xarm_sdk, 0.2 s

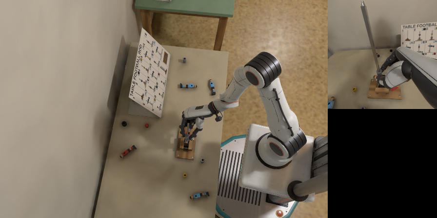R 466 -19 163, 9 63 -77, 99 -14 1, 8, tips 23 45 177, 23 83 178, 9 64 89, -15 61 79, -31 60 72. Base. Camera 404 454 1759, 12 -34 -93, -97 -25 -4
arm.set_servo_cartesian([465.5, -19.2, 163.1, 179.2, -39.7, 82.7])
arm.set_gripper_position(47)
arm.move_thumb(23.1, 44.8, 177.2)
arm.move_index(23.0, 83.4, 178.5)
arm.move_middle(9.5, 63.8, 88.6)
arm.move_ring(-14.7, 61.0, 79.0)
arm.move_little(-31.3, 59.7, 71.8)
base.move(0.0, 0.0, 0.0)

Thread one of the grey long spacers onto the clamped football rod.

arm.set_servo_cartesian([465.0, -22.1, 163.6, 179.2, -39.7, 82.8])
arm.set_gripper_position(60)
arm.move_thumb(23.1, 42.8, 177.1)
arm.move_index(22.9, 84.7, 178.5)
arm.move_middle(9.4, 63.9, 88.6)
arm.move_ring(-14.7, 60.9, 79.0)
arm.move_little(-30.6, 59.6, 71.8)
base.move(0.0, 0.1, 0.0)
